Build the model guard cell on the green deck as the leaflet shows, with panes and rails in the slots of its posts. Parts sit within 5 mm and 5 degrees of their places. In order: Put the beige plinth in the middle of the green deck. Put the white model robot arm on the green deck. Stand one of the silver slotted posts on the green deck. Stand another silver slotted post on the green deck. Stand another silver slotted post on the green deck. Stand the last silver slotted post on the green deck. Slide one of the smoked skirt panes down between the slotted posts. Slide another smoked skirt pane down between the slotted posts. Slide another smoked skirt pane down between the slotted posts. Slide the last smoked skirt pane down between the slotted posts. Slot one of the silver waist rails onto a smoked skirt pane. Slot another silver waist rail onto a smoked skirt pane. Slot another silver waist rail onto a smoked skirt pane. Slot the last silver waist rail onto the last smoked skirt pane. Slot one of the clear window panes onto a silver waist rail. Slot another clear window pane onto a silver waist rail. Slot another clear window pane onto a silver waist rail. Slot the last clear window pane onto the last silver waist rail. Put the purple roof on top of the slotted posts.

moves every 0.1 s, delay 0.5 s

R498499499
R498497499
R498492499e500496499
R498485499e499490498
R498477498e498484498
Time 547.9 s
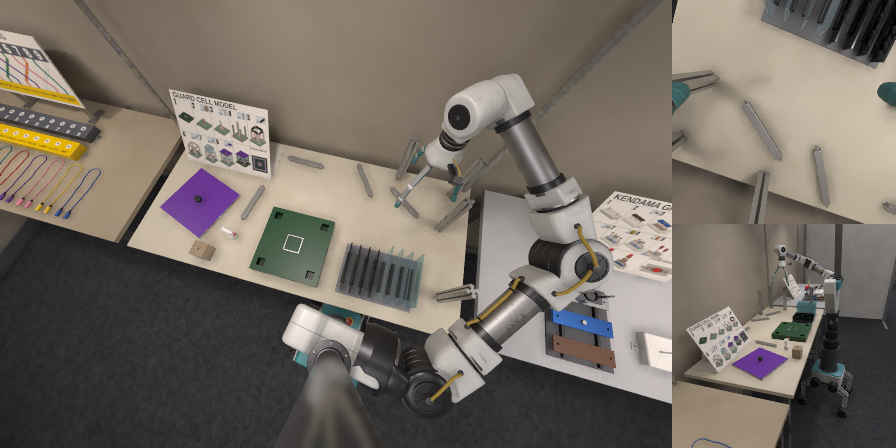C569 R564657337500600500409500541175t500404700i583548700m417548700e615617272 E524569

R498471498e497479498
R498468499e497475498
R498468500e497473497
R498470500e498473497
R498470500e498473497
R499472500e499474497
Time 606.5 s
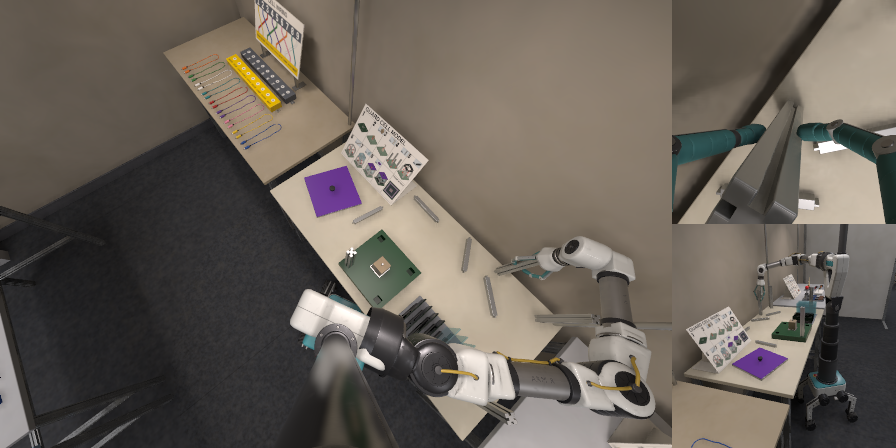C569 R689743296510599508429512431031t500477699i518509701m481509701e644651211 E524569

R498481500
R497466500
R493455501
R481448505499501500500
R466447510
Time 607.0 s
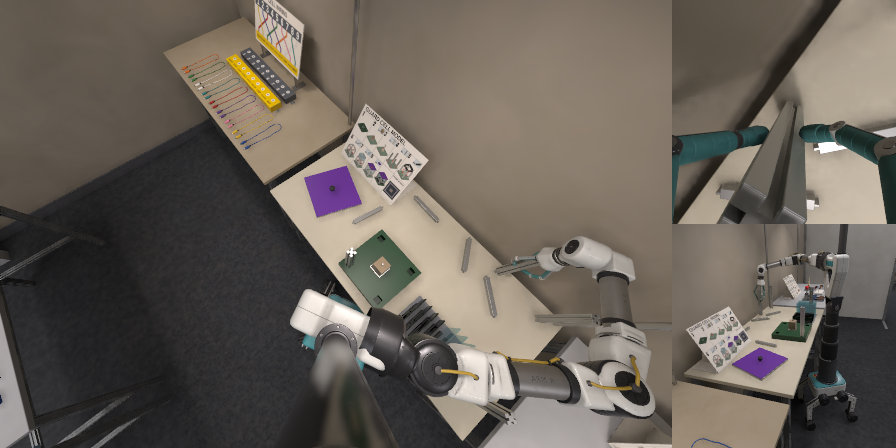C569 R689743296510599508429512431030t500479699i518512701m481512701e644651211 E524569

R451455515498501501500
R441466519497501501500
R434478520497501502500e501492513
R431486521497502502500
R430492521497502502500
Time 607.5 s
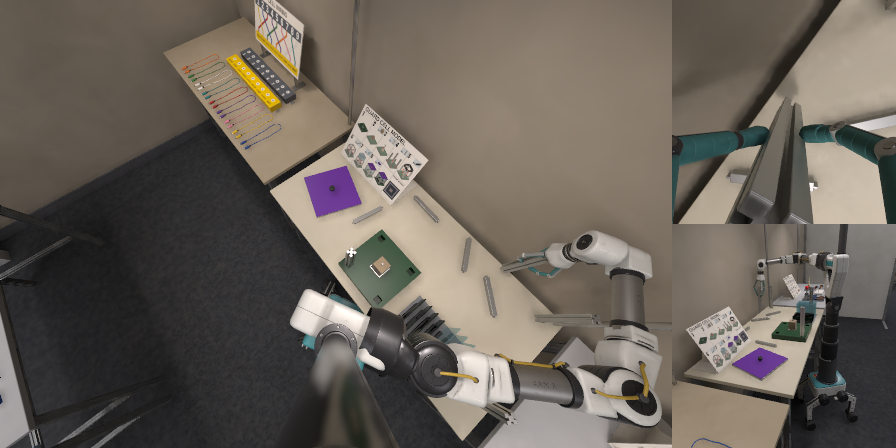C569 R684727298510599508429512431030t500479699i518512701m481512701e644648209 E524569

R429495521497502502500
R429496521497501502500
R429497522497501502500e501495530
R430497522497501502500e500493533
R430498521497502502500e498491539
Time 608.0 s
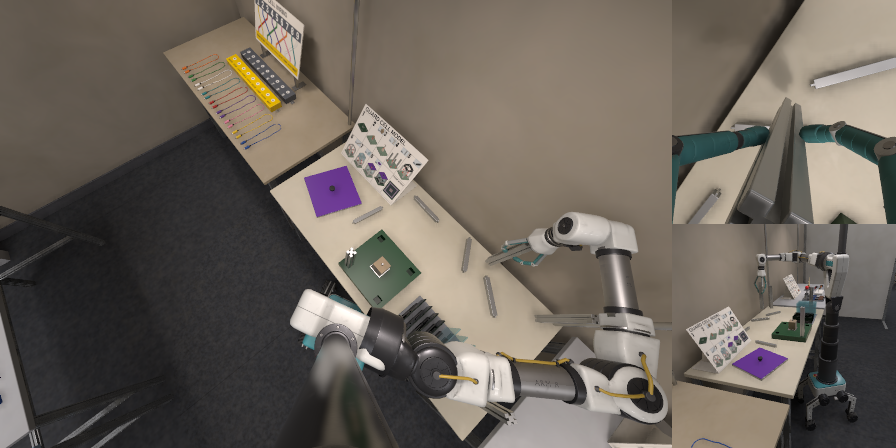C569 R657718306508600504427508432030t500479699i518512701m481512701e644645214 E524569

R429498521497502502500
R429497521497502502500
R429497521497501502500
R429497521497501502500
R430498522497501502500
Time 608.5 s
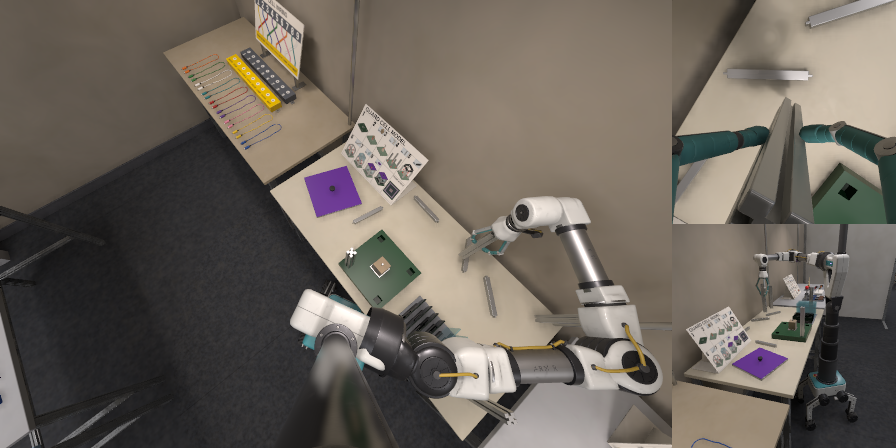C569 R630718315506600499425504434030t500479699i518512701m481512701e645642227 E524569

R429497522498502502500e485495551
R429498521498502502500e482493551
R429498521498502502500
R430499521497501502500
R430500521497501502500
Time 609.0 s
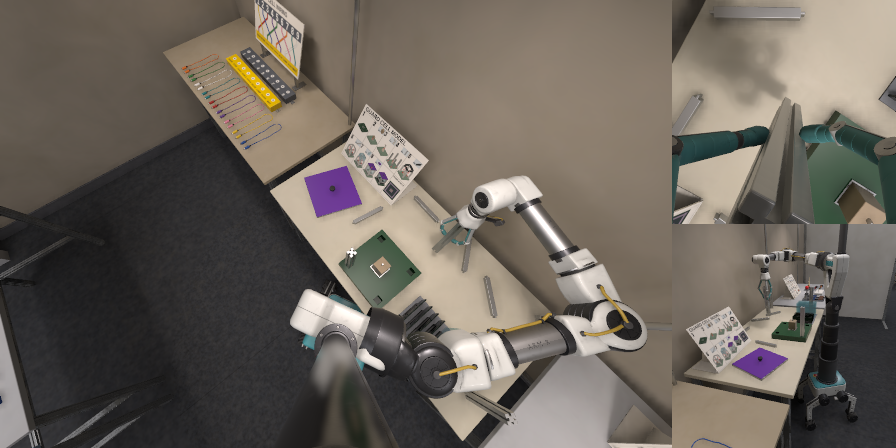C569 R602717323504600495424499435030t500479699i518512701m481512701e642640247 E524569

R430505521497501502500
R432510520498502502500
R440518517498502501500
R452526514
R470528508
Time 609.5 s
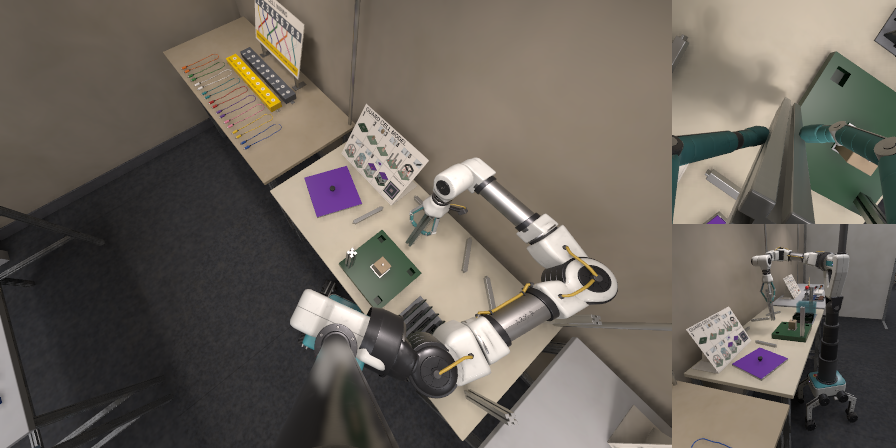C569 R575718331501600491423495437030t500479699i518512701m481512701e633638269 E524569

R484526503
R494517500500500501500
hold
hold
hold
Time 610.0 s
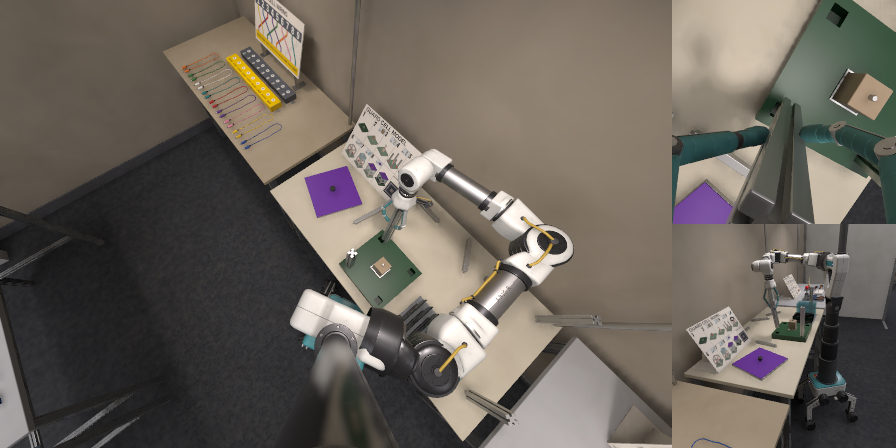C569 R556726337501599488422493438030t500479699i518512701m481512701e622642286 E524569

hold
R498500499502500499500e499495500
R497501499503500498500e498495501
R497502499503500497500
R497502499503500496500
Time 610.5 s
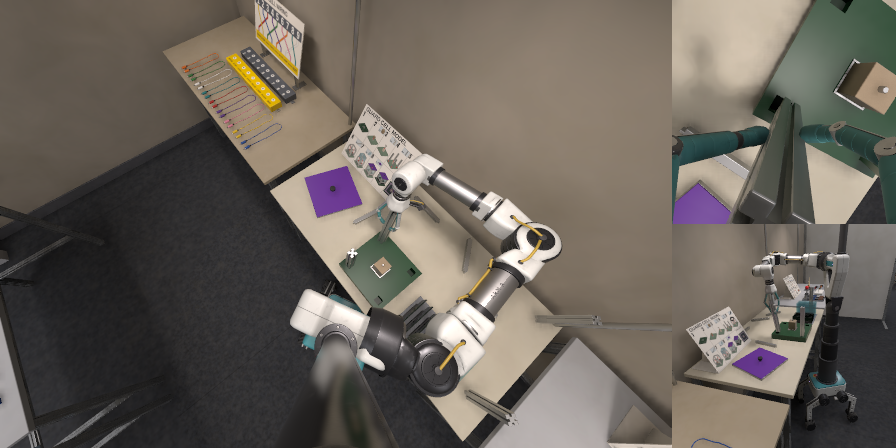C569 R555730337499599488422492438030t500479699i518512701m481512701e621645287 E524569

R497503499
R498502500
R498502500
R499501501
hold
R499500502
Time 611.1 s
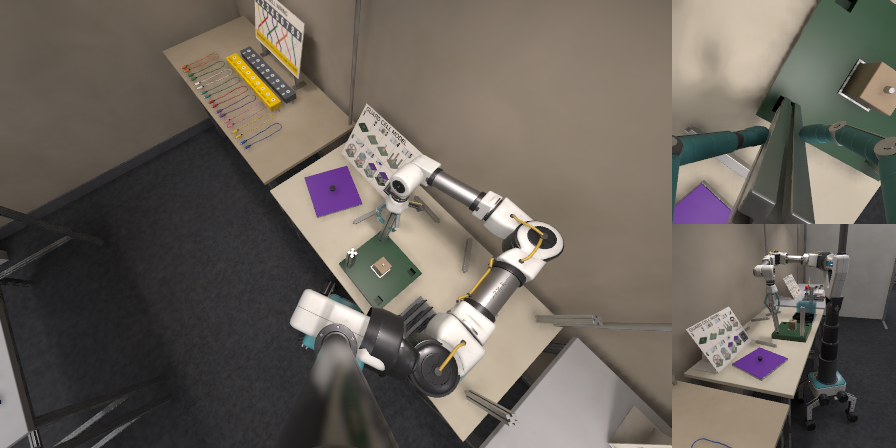C569 R555731337503600491421497438030t500479699i518512701m481512701e620643288 E524569

R498499502
R498500503
R498500502
R499501501
R499501498502500500500
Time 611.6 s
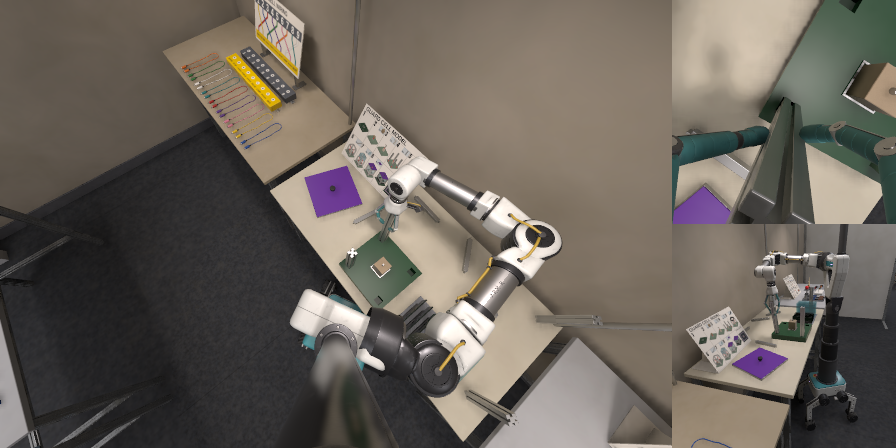C569 R555732337504600492421498438030t500479699i518512701m481512701e620643288 E524569

R498502494503500500500
R497503489506500499500
R497504486507500499500
R497505484508500498500
R497507485508500499500
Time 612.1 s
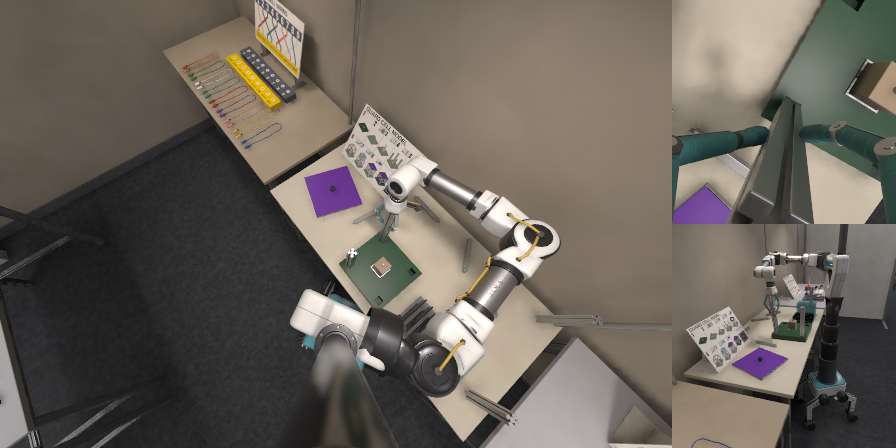C569 R555733338504600492421498438030t500479699i518512701m481512701e620643288 E524569

R497510489
R498512494
R498512497
R498512499
R498509499
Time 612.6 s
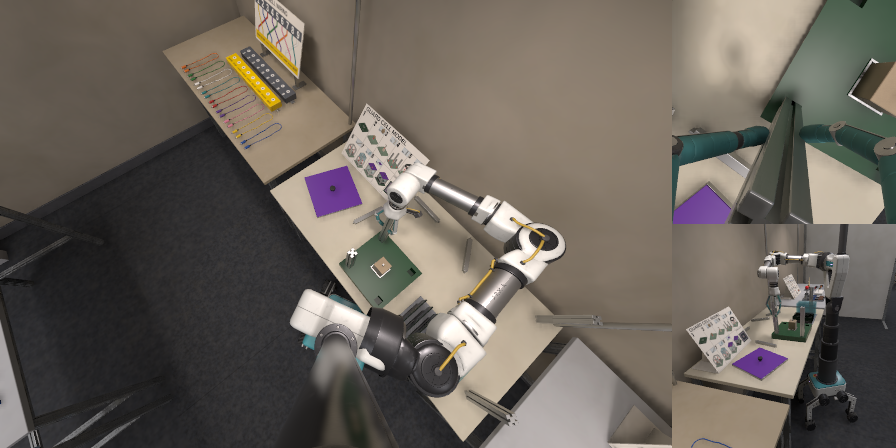C569 R555735335505600500421504438030t500479699i518512701m481512701e623643285 E524569

R498506499
hold
hold
hold
Rt500499501i496497499m505497499
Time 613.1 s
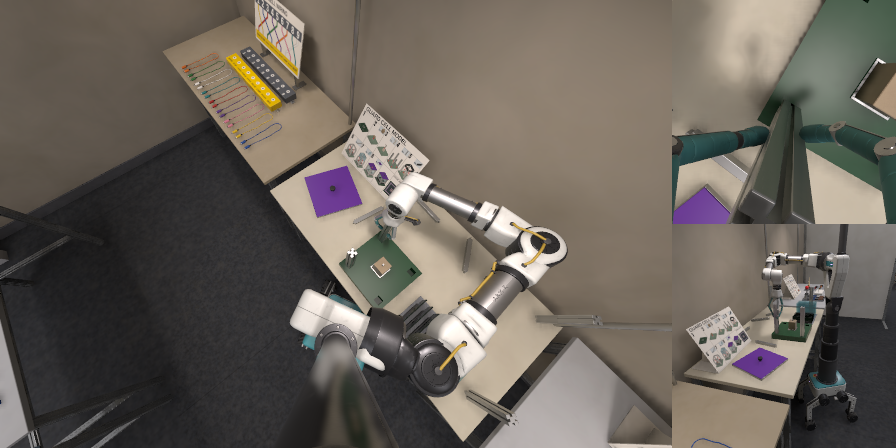C569 R554740333505600504421506438030t500480699i518512701m481512701e623646285 E524569

R499498500t500499500i499499499m502499499
R499493500i500501500m500501500
R499487499t500500499i500501500m499501500
R498475499t500499500i501501500m499501500
R498465499t500497500i501501500m498501500
R498452500t500494500i505503499m495503499
R499442499t500489500i509505498m491505498e503469491
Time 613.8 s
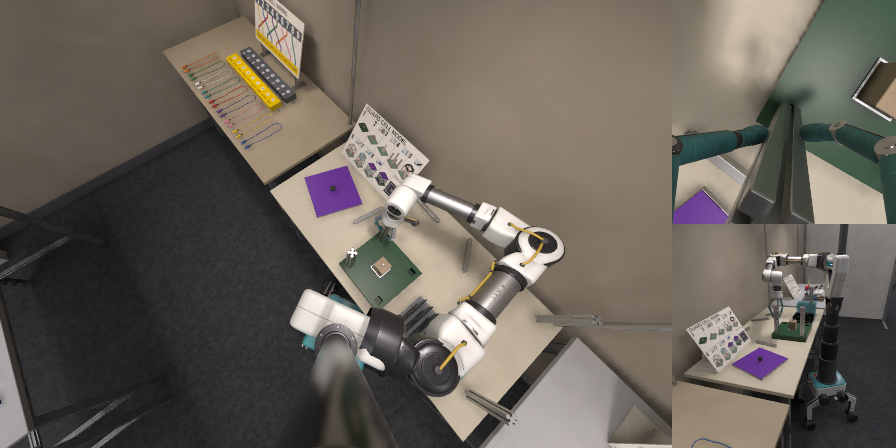C569 R554741333505600504421506438033t500478699i520512701m480512702e623646285 E524569

R499438499t500488500i509505498m491505498
R498440499t500493501i506503499
R498451499t500498501m498501500
R498463500
R499478500
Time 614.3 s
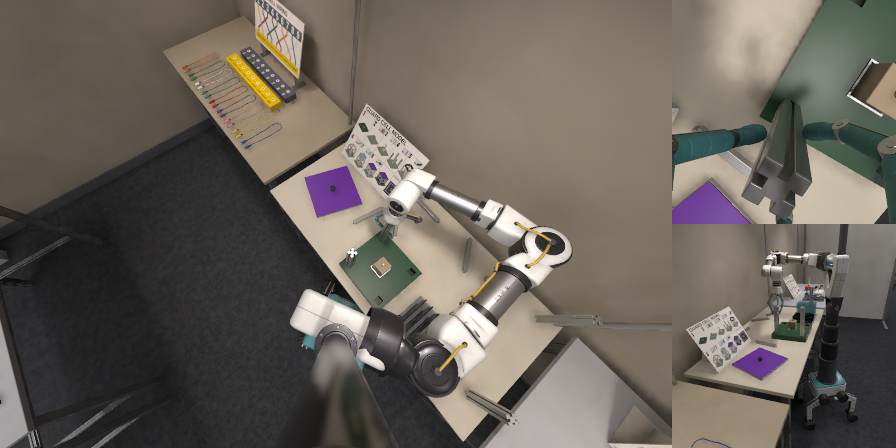C569 R554729333505600504421506438042t500473699i523514701m476514701e624639283 E524569

hold
hold
hold
hold
B496501498
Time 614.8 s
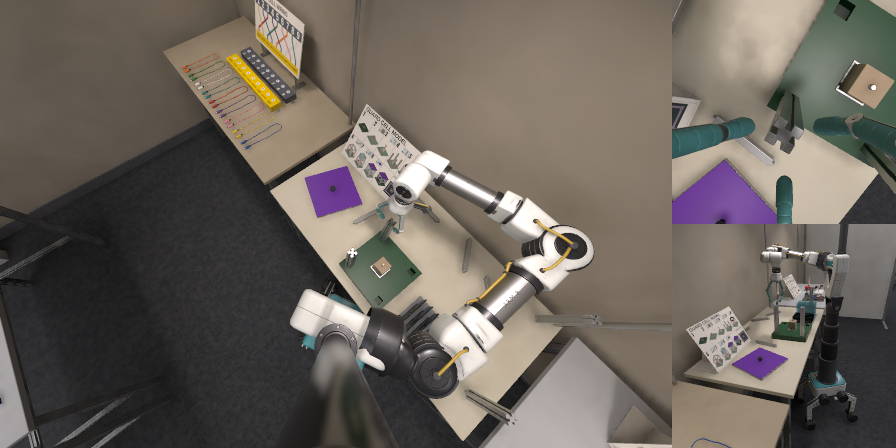C569 R554710333505600504421506438059t500464700i531518700m469518700e624630281 E524569

R498499499 B486504493
B472508486
B458511479
B448514473
B443516470
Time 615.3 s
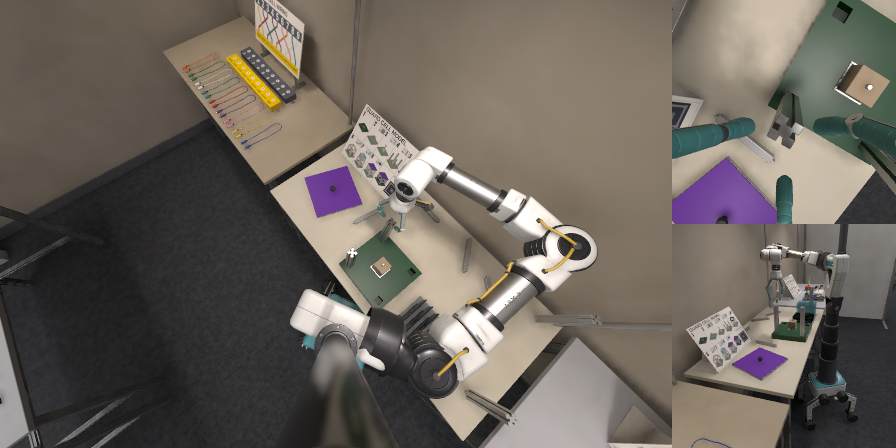C569 R554708333505600503421506438059t500464700i531518700m469518700e623630280 E524569

B442516470
B447514473
B456512478
B469508484
R501500502500500500500 B483504491
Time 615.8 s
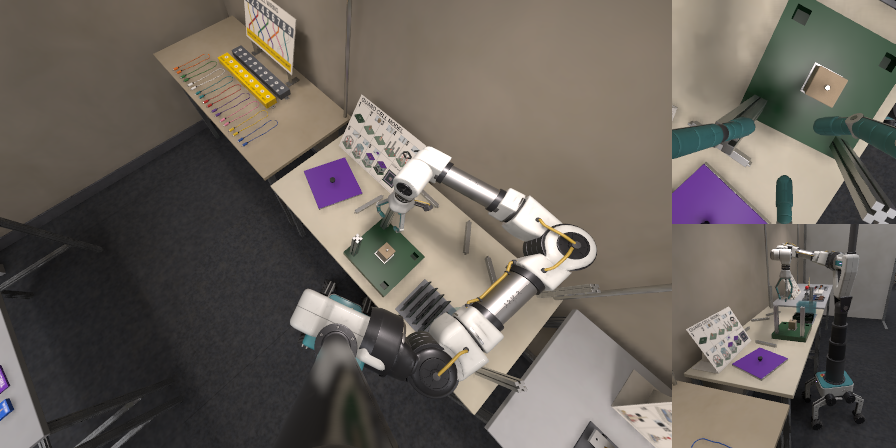C569 R553708333505600504421506438059t500464700i531518700m469518700e622630282 E524569

hold
B500500499
B499500499
B497501499
B496501498
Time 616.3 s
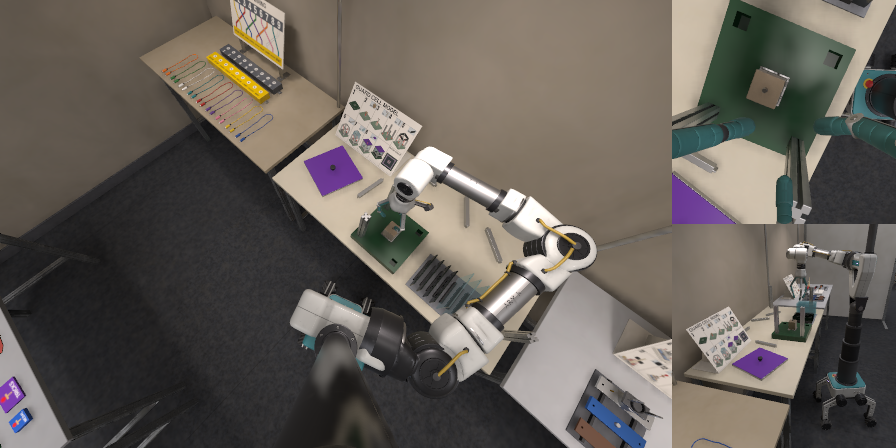C569 R556708334505600504422507438059t500464700i531518700m469518700e626630282 E524569

B495502498
B494502497
B493502497
R498499499 B492502496
B492502496
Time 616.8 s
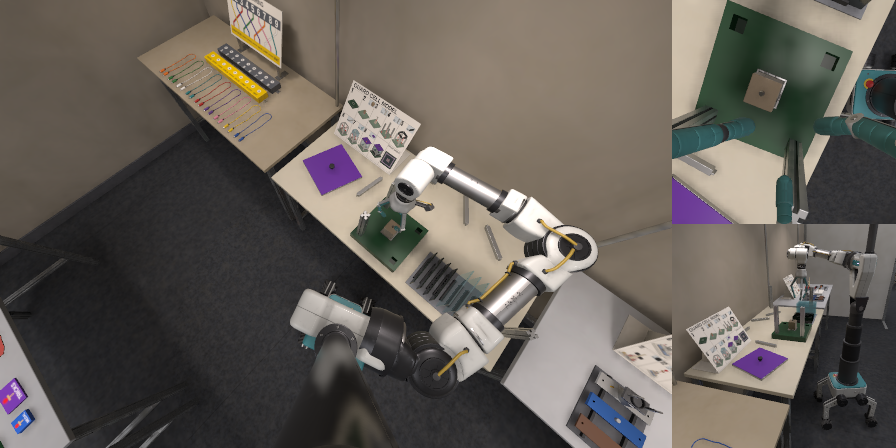C569 R555708333505600504421506438059t500464700i531518700m469518700e624630281 E524569

B491502495
B490502495
B490503495
B490503495
B489503494
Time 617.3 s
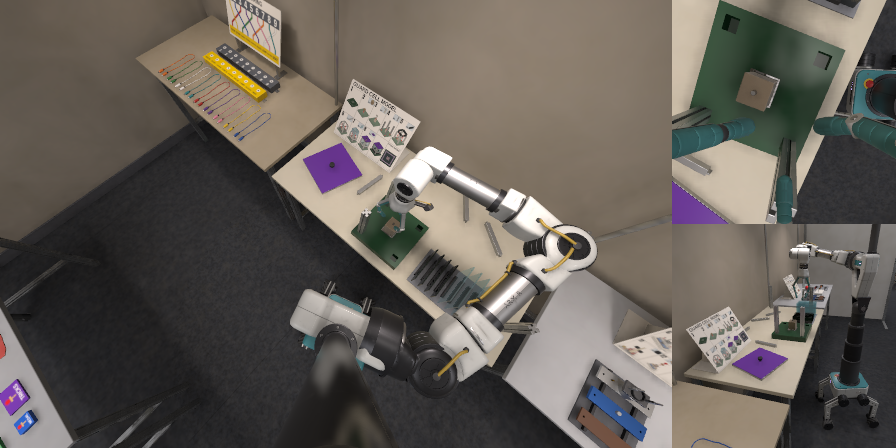C569 R554708333505600504422506438059t500464700i531518700m469518700e624630281 E524569

B489502494
B489502494
B489503495
B489503495
B490503495
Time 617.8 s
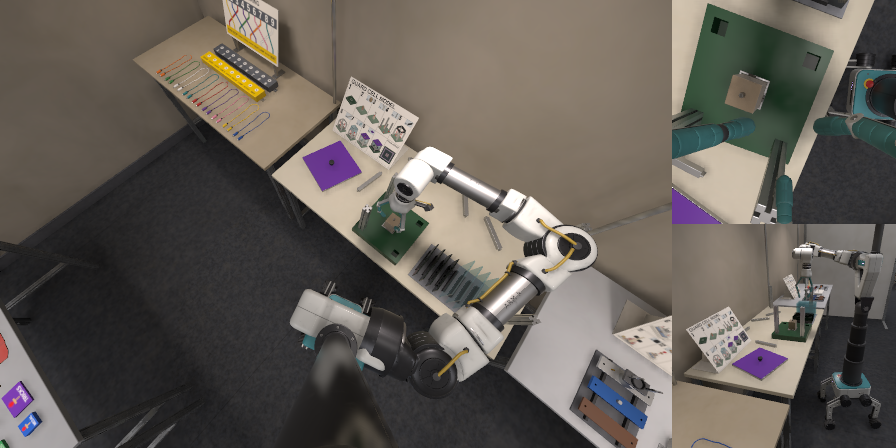C569 R554708333505600504422506438059t500464700i531518700m469518700e623630281 E524569

B491502495
B491502495
B491502495
B491502496
B492502496
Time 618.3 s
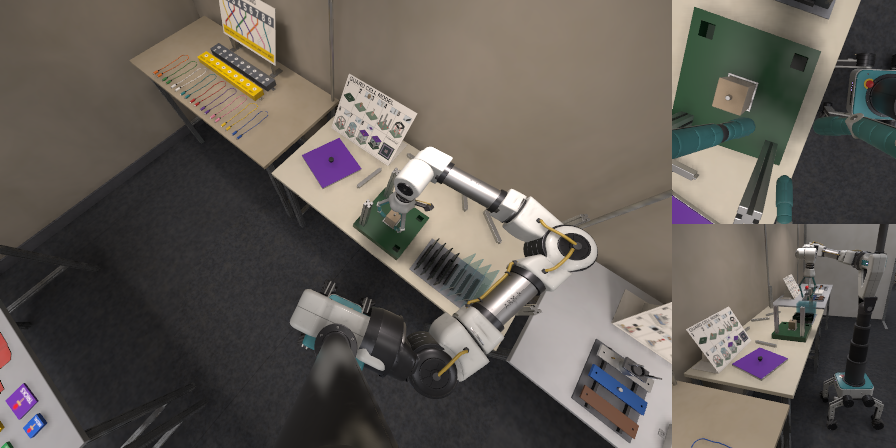C569 R555708333505600504422506438059t500464700i531518700m469518700e624630281 E524569

B493502496
B495502497
B496501498
B496501498
B497501498
